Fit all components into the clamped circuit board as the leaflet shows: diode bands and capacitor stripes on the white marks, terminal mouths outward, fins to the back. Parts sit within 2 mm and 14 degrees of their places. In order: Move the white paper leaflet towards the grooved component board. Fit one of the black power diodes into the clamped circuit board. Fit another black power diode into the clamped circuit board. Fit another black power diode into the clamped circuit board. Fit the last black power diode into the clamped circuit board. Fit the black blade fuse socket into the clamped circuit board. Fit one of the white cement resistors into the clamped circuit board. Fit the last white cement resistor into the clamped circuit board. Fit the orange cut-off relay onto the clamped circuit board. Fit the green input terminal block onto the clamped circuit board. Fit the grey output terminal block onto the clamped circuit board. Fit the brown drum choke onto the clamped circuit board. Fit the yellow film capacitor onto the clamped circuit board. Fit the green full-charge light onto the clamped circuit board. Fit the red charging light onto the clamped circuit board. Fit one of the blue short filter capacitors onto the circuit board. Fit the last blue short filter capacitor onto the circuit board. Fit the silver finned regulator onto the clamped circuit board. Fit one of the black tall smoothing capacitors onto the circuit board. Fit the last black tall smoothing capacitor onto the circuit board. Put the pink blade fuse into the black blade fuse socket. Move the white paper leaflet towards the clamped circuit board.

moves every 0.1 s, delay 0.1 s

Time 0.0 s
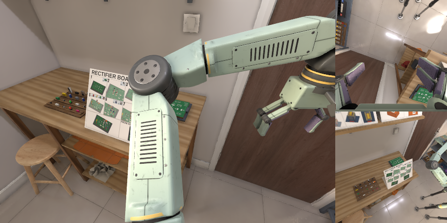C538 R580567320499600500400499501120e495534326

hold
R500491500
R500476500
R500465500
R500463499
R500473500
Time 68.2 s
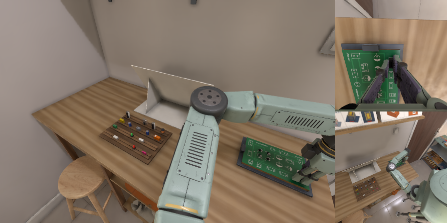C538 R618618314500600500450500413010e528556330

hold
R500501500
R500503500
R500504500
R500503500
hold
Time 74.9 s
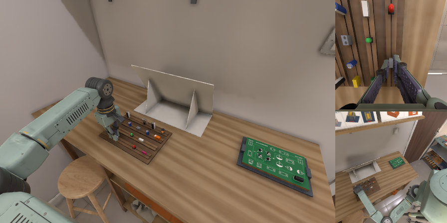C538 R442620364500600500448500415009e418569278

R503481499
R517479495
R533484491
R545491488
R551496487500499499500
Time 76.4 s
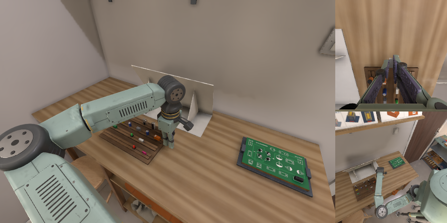C538 R507612347499600500449500414009e430560297

R554500485
R553500485
R552500486499499499500
R554500486
R554500486
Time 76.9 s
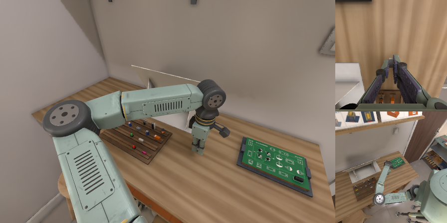C538 R535612339500600500449500414009e446556314

R552500486
R552500486
R553500486
R553499486
R553500485
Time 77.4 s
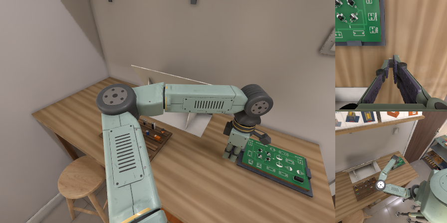C538 R563612332499600500449499414009e471552327

R554500485
R554501486
R552501486
R551502486
R548503487
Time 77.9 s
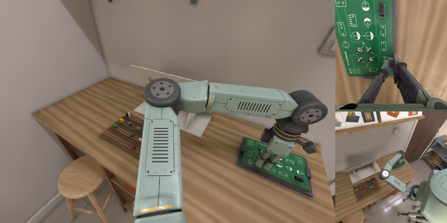C538 R591613324499600500449499414009e499551333

R542505489500499499500
R529506493
R517507496
R507505498
R502502500
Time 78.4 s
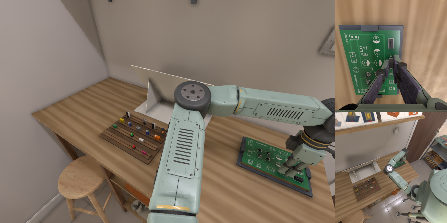C538 R608616320500600500450500413009e518553332

hold
hold
R500502500
R500505500
R500506500
R500505500
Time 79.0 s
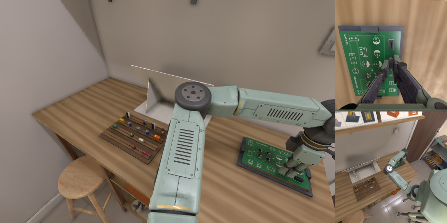C538 R608617320500600500450500413009e518553332

R500503500
hold
hold
hold
R500501500
R500503500
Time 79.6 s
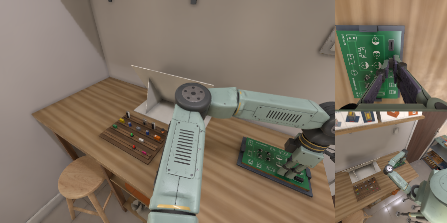C538 R608618320500600500450500413009e518554332

R500503500
R500503500
hold
hold
R500501500500500500510
R500501500500500500509
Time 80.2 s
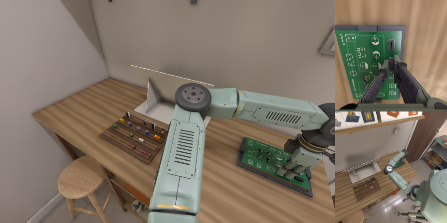C538 R608619320500600500450500413009e518555332

R500501500
hold
R500494500
R500485500
R490480503
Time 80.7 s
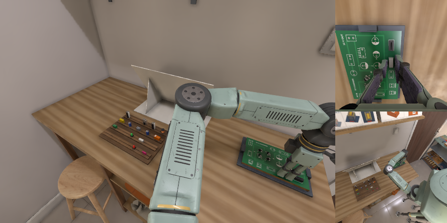C538 R608618320500600500450500413018e518554332

R471482509
R455488514500500500503
R449495515
R446500516500501501500
R445501516e446506497
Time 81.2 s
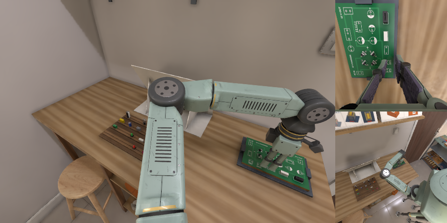C538 R589611325501600500450501413021e502550332

R445500516e446506493
R444500517
R445500517
R446501516
R445501517
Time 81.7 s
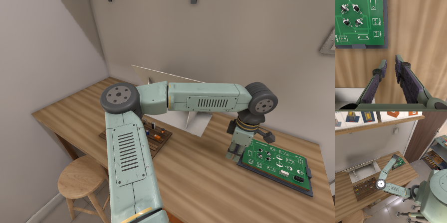C538 R561611334501600500449500414021e473552328

R445500517
R445500517
R445500516500501501500
R446500516
R446500516
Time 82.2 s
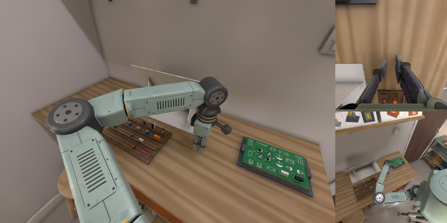C538 R531611343500600500449500414021e448555315

R446500516
R445501516
R446501516
R445501517
R447501516
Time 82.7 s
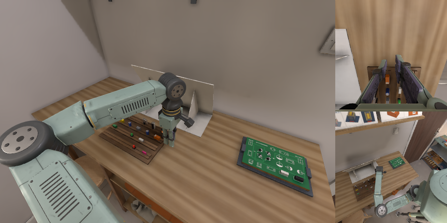C538 R503611351500600500449500414021e431559299

R446503516
R448505515
R452507514
R464509511501501501500
R478511507
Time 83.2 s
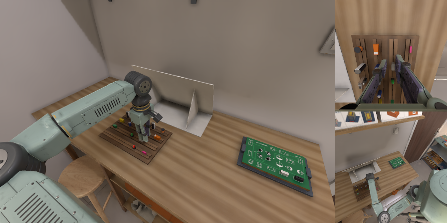C538 R478613358500600499449500414021e423563287

R490509504
hold
R499501500500500500500
hold
hold
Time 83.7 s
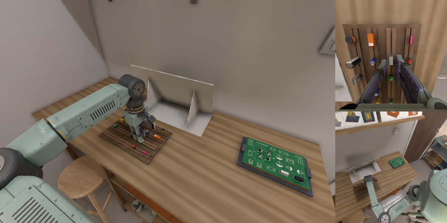C538 R472617360500600500448500415021e422565285

R501505500
R501510500
R500510500
R500507500
hold
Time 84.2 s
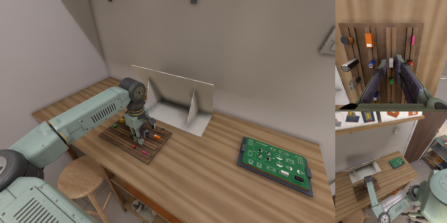C538 R472620360500600500448500415021e422567285

hold
R500500500
R500500500500500500479
hold
hold
hold
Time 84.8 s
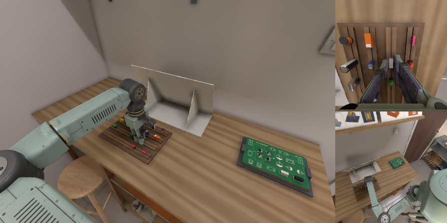C538 R472620360500600500448500415012e421567285

hold
hold
hold
hold
hold
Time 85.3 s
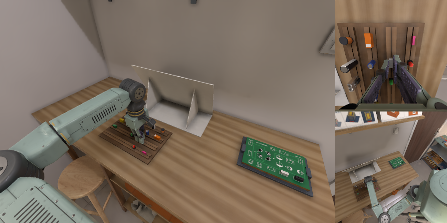C538 R472620360500600500448500415009e421567285

hold
R500490500
R503480499
R519479495
R536485490
R549492487
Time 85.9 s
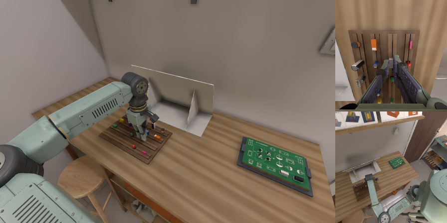C538 R477613359500600500448500415009e422564286

R554496485
R556499484500499499500
R555500484e519498527
R555500485
R557500485
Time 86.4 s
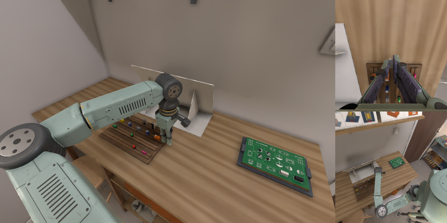C538 R505612351500600500449500414009e430560298

R556500485
R556500484
R555500484
R555500484
R556500485499499499500
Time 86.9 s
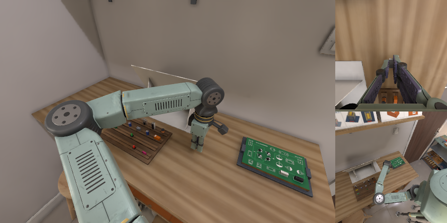C538 R535612343500600500449500414009e447557314

R555500485
R555500485
R556500484
R556500484
R555500485
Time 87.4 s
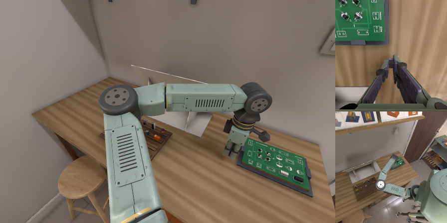C538 R562612335500600499450499414009e472553328

R556501485
R555502485
R550503486
R544504487
R531506491500499499500
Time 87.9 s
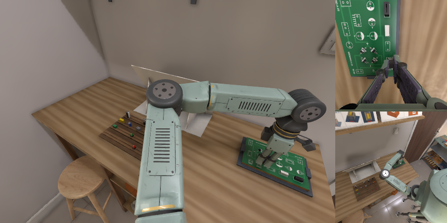C538 R592613327500600500450499414009e500552333

R519508495
R508505499
R502502500
hold
hold
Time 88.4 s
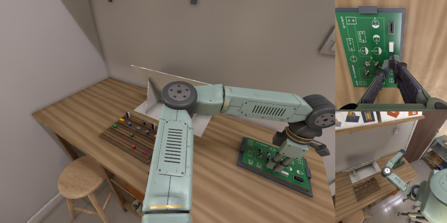C538 R600616325500600500450500413009e509554333

R499502500
R499505500
R500506500
R500505500
hold
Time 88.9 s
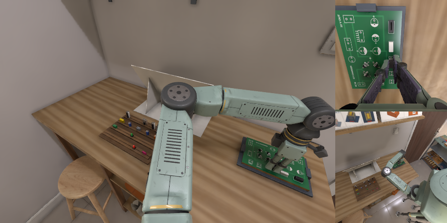C538 R600617325500600500450500413009e509554333

hold
hold
R500501500
R500503500
R500504500
R500503500
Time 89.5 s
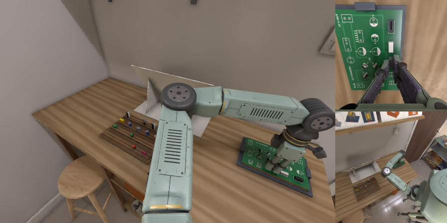C538 R600619325500600500450500413009e509555333

hold
hold
R500501500500500500510
R500501500500500500509
hold
hold
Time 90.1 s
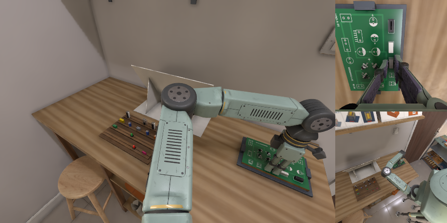C538 R600619325500600500450500413018e509555333

R500495500
R500485500
R491479504
R473481510
R457486515500500501506
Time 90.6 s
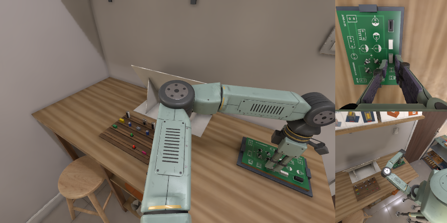C538 R597613326500600500450500413018e508553333

R450492518
R448496518500501500500
R446499519
R446499519e449506489
R446500519e451509487
